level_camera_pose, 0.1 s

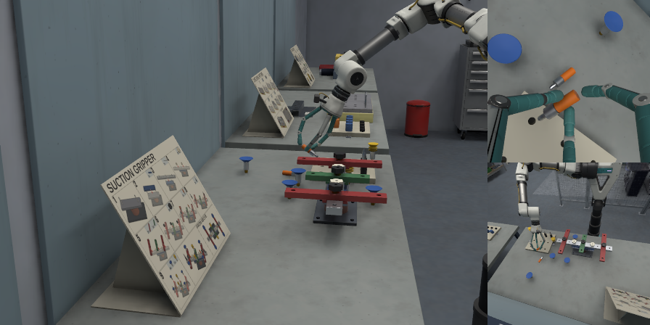R 218 498 1954, -49 87 8, 4 -7 100, 24, tips 0 -15 200, 23 13 200, -12 8 201. Base. Camera 603, 0 27 96, 100 0 0
R555625739451587508504493600024t500500500i500500500m500500500 B500500500

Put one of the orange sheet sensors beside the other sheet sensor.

R547632745444582509484479596009t500504499m506494498
